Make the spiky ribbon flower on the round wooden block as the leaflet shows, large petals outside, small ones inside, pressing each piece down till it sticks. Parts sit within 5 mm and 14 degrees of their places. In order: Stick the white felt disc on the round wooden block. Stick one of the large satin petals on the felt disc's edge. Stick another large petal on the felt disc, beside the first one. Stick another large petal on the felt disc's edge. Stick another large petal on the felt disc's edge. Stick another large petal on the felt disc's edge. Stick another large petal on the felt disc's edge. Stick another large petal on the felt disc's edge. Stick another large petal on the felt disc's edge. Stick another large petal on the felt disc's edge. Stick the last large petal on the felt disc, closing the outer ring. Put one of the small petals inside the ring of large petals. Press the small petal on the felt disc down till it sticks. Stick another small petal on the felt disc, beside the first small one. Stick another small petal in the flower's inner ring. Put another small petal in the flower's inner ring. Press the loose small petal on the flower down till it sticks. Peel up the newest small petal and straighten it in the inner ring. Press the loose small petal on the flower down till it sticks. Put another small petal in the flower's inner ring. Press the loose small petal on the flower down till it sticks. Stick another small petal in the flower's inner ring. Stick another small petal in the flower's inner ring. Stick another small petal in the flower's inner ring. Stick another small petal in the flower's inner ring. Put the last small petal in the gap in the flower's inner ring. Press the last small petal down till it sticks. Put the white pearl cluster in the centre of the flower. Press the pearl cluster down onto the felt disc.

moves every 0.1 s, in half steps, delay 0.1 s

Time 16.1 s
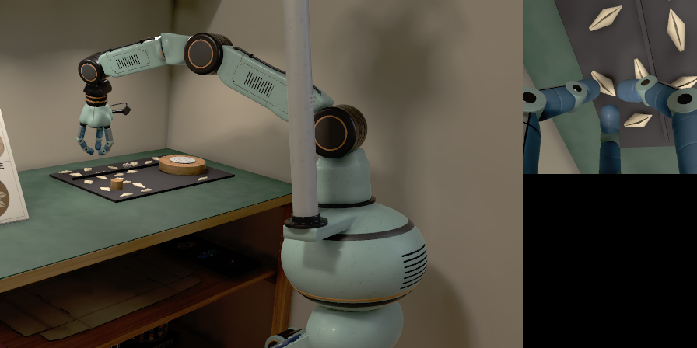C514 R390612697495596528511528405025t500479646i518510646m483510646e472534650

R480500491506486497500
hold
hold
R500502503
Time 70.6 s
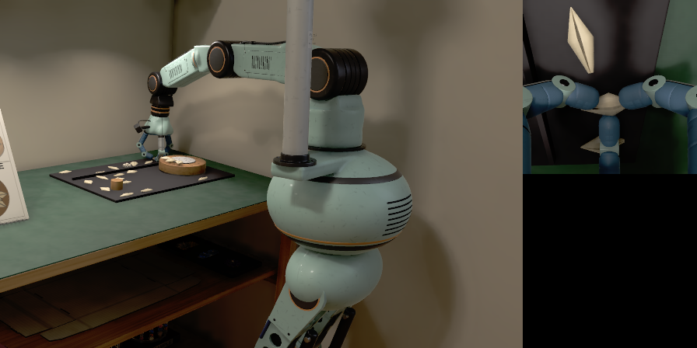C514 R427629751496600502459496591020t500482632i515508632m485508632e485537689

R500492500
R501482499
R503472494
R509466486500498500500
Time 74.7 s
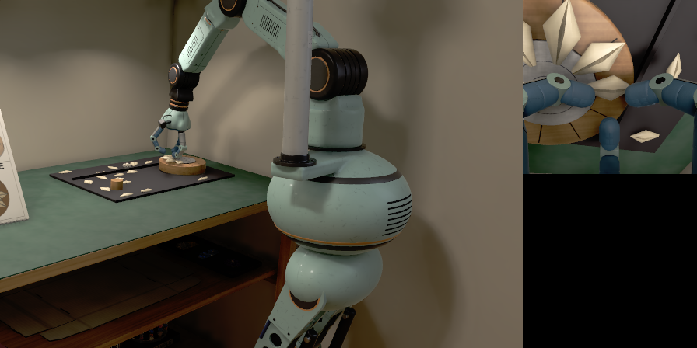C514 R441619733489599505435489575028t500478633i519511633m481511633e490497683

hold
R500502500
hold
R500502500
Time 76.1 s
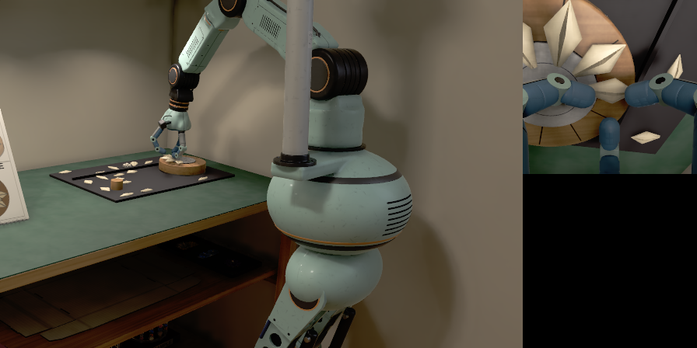C514 R441618733489599505435489575029t500478633i519511633m481511633e490495683

R489478480500492500500
R476482460500476497500
R463488438503458494500
R454496417504446493500
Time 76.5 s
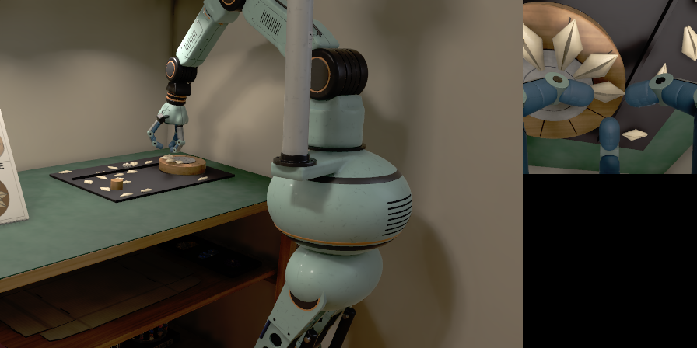C514 R437613726489599504425490566029t500477633i519511633m481511633e488491678

R447502407504440493500
R446508402502434493500
R444510404502434493500
R446512405502434493500
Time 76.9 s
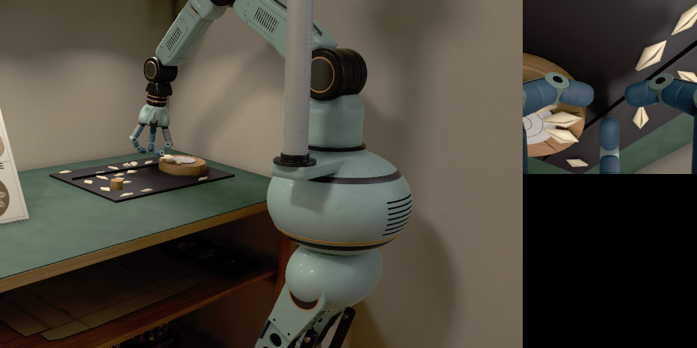C514 R428614709493600503405492531029t500477633i519511633m481511633e482491670

R447514407500432492500
R454514417499434493500
R462512431499440496500
R473508454499452499500
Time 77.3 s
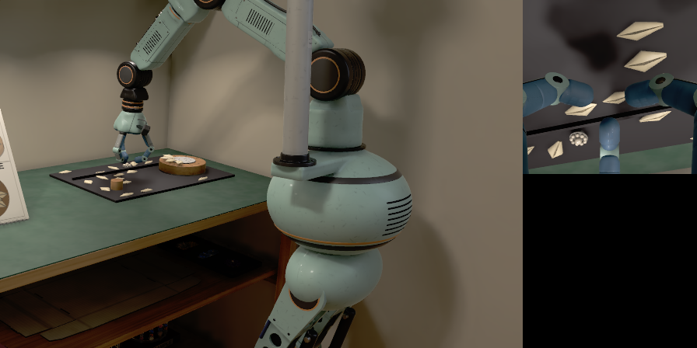C514 R416617687498600500403498475029t500477633i519511633m481511633e473494658

R485504476499466499500
R493502490499482499500
hold
hold
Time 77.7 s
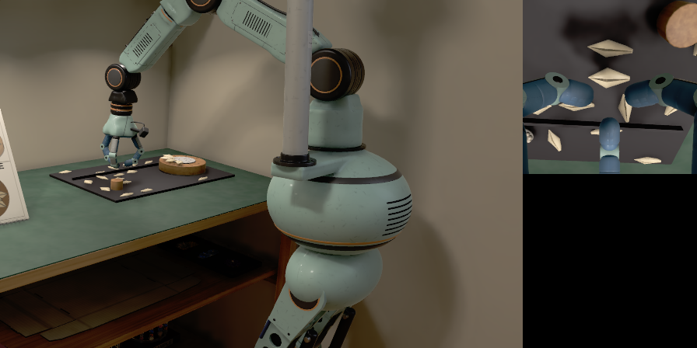C514 R413618682499600499411499455029t500477633i519511633m481511633e471496657

hold
R504528502500498500500
R506554503500496500500
R504550502
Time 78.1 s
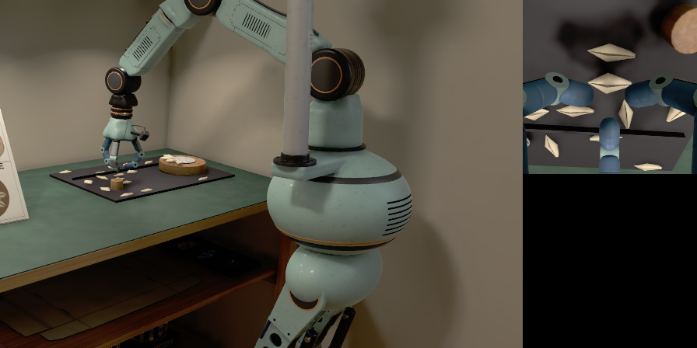C514 R413622682499600499411499454029t500477633i519511633m481511633e471497657

R500530500
R500518500
R500512500
R500506500
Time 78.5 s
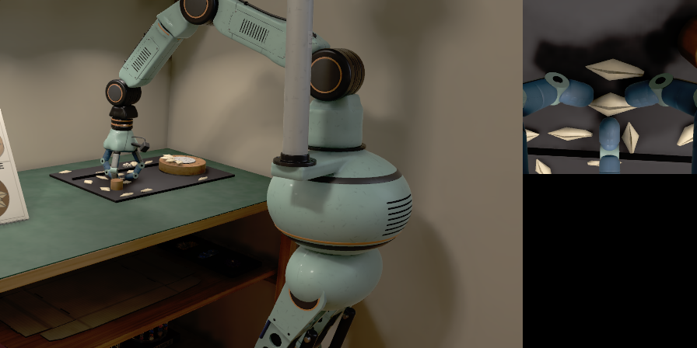C514 R414628682499600499412499453029t500477633i519511633m481511633e469503658

Ri501501500
hold
Rm499501500
Rt500505500i496498500m504498500
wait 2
Rt500503500i496498500m504498500
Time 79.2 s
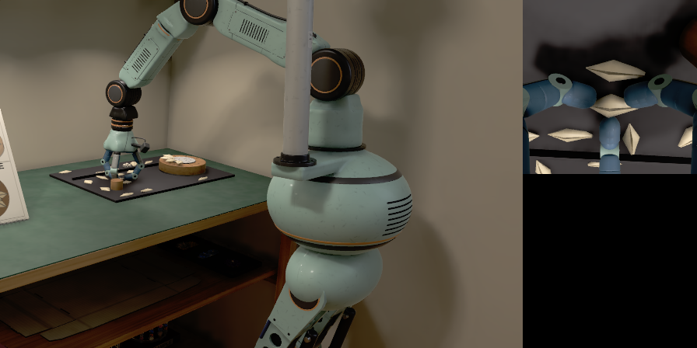C514 R414629682499600499412499453023t500481632i517510632m483509632e469503658

Rt500498500i500500501m502499500
Rt500500499i498499498m502499498
Rt500501499i497498498m503498498
Rt500502499i496498498m504498498
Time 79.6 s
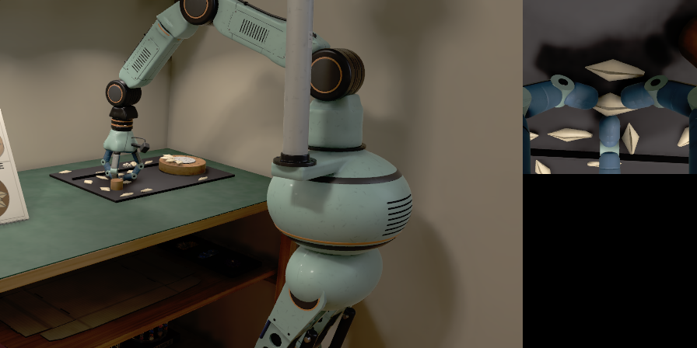C514 R414629682499600499412499453021t500481632i516509632m484509632e469503658

hold
hold
R500492500
R501484501
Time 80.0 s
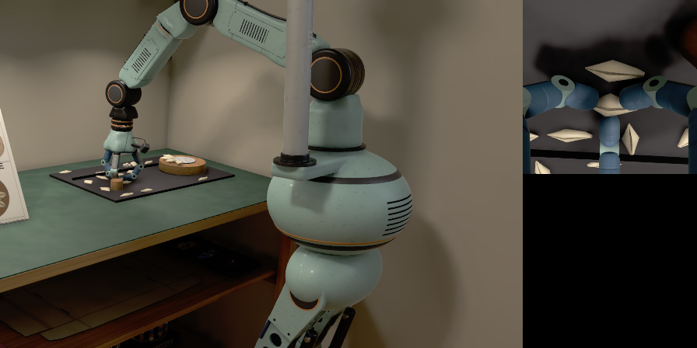C514 R414629682499600499412499453020t500481631i515508632m485508632e469502658

R506476506500502500500
R514472512500508500500
R531470523499528499500
R547470535499550499500
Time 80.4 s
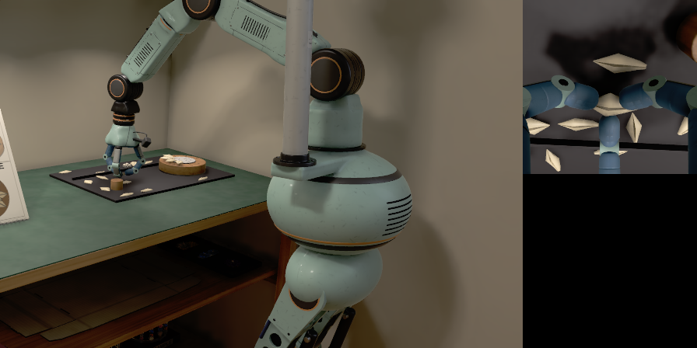C514 R416623684499600499409499458020t500481632i515508632m485508632e472497660

R563472545499566499500
R568472551497574497500
R571476554497578497500
R572480556499580496500
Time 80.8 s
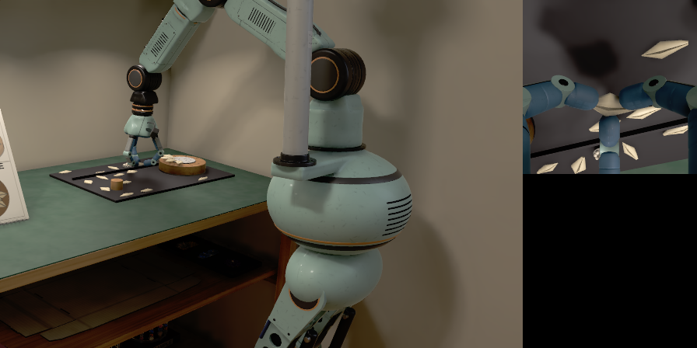C514 R429617694500600498400500508020t500481632i515508632m485508632e480489666

R572484556499580496500
R571488554499580496500
R569490553499582496500
R567494550499582496500
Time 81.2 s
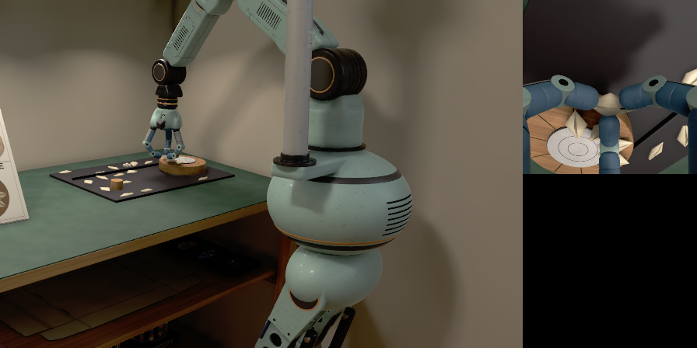C514 R445614706501600497423502564020t500481632i515508632m485508632e489485672

R558498544500578497500
R547502535502572496500
R531506523502556496500
R515508513500538497500
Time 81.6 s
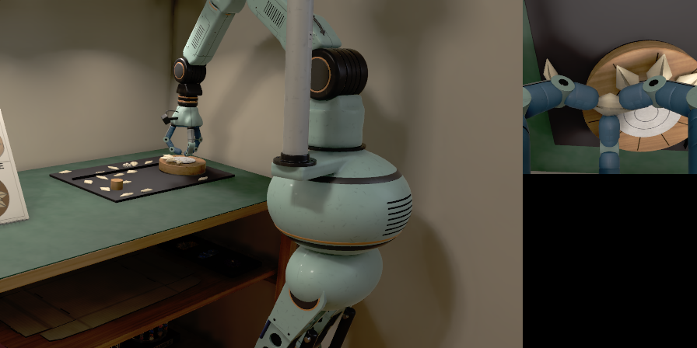C514 R456613714502600497465504594020t500481632i515508632m485508632e493484676

R506506506500518500500
R501502501500506500500
hold
hold
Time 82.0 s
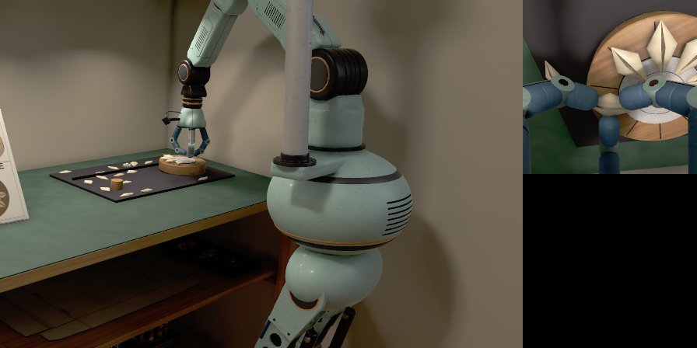C514 R458614716502600496483504598020t500481632i515508632m485508632e494484678

R499512499500502500500t500503499i496500498m504498497
R499522499500504500500
R500524500
R500518500
